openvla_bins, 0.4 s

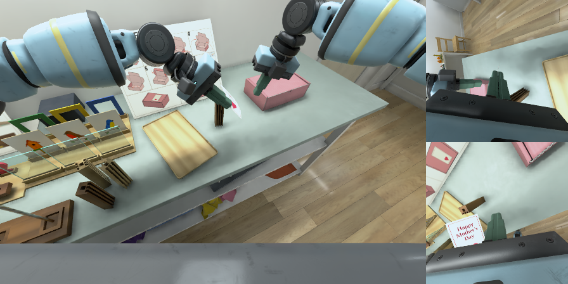R 144 -164 517, -27 53 80, 96 16 21, 0. L 36 -106 436, 74 42 53, -67 45 59, 0. Base. Head 0 53. Camera 1285, 0 -60 -80

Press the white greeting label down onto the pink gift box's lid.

128 128 128 128 128 128 0 128 128 128 128 128 128 1 138 95 135 128 128
